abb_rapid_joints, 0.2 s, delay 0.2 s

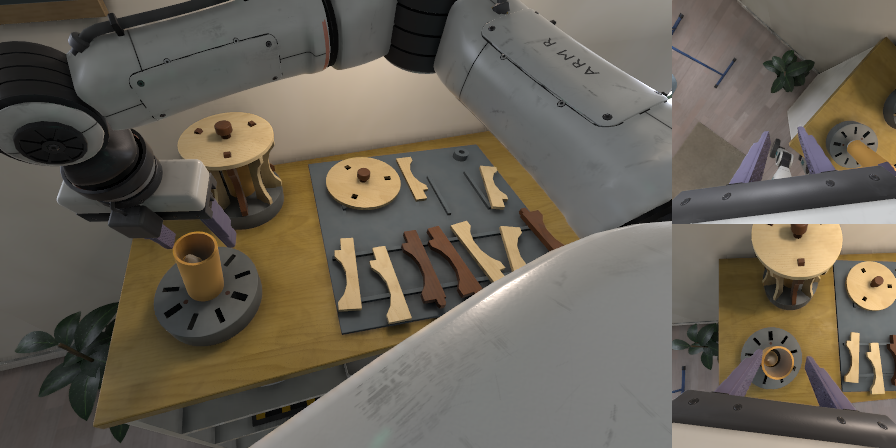R joints 102 10 -97 95 85 -91 115, 470 -16 179, 26 -15 -95, -50 -86 0, 78. L joints 105 50 -92 87 100 -101 -112, 500 300 248, 0 0 -100, 50 -87 0, 50. Torso joints 379. Base. Head -32 50. Camera 135 -41 533, 54 -34 -77, -53 -85 0
T_ROB_R: MoveAbsJ [101.7,9.6,-97.2,95.2,85.1,-91.1,115.3], vmax, fine, tool0;
T_ROB_R: g_MoveTo 78.5;
T_ROB_L: MoveAbsJ [105.3,50.0,-91.7,87.3,99.6,-100.6,-112.0], vmax, fine, tool0;
T_ROB_L: g_MoveTo 50.5;
Set_torso [378.8];
Set_base [0.0,0.0,0.0];
Set_head [-32.2,50.1];

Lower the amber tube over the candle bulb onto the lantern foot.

T_ROB_R: MoveAbsJ [101.8,28.8,-96.7,111.6,89.7,-89.1,111.8], vmax, fine, tool0;
T_ROB_R: g_MoveTo 38.5;
T_ROB_L: MoveAbsJ [105.3,49.9,-91.7,87.3,99.6,-100.6,-111.9], vmax, fine, tool0;
